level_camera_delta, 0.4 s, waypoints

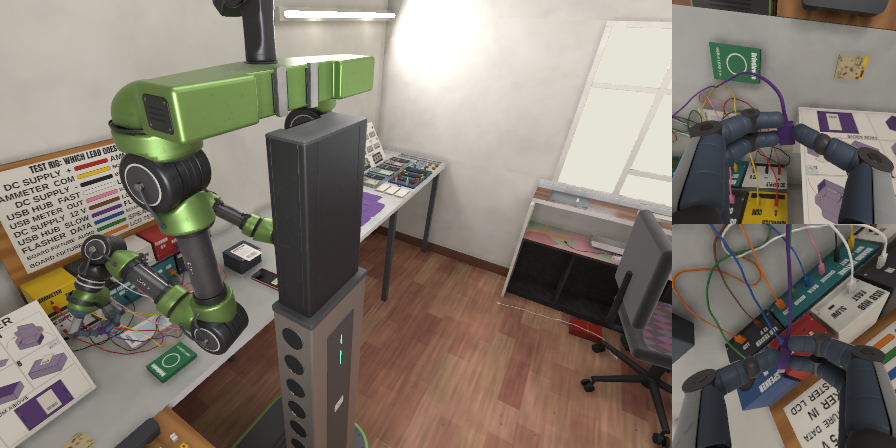R -538 740 1140, -58 80 13, -74 -46 -49, 6, tips 0 -12 127, 12 12 129, -12 11 131. L -597 733 675, 0 100 0, -55 0 -83, 10, tips 0 17 128, 12 -9 130, -12 -11 131. Base. Camera 1757, 1 50 86, 100 -2 0

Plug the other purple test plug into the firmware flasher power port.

R460530490498452459494t500505498i500498499m500492496 L500501500500500500490t500496498i500503498m500506497 B500500500
